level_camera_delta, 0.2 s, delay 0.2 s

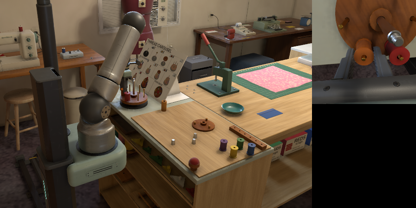R -159 702 1621, 0 100 0, 52 0 -85, 31. Base. Camera 786, 1 44 90, 100 -3 0

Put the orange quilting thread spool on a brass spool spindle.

R500500500500500500511 B500500500
